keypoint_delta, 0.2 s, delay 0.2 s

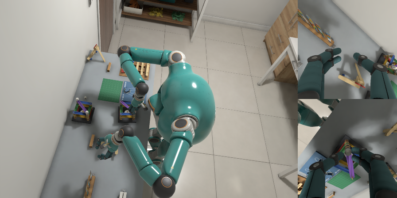R 91 1292 811, -8 100 1, -73 -5 -68, 18, tips 0 -18 144, 12 18 146, -12 18 146. L -93 1209 489, -55 83 -8, -49 -24 84, 29, tips 0 24 145, 12 -23 146, -12 -23 146. Base. Camera 1421, 11 81 57, 99 -14 0

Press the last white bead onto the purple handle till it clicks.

R473466511506501506489499490t500493501i500506500m500505501 L500500500498499504502501496t500500500i500500500m500500500 B500500500
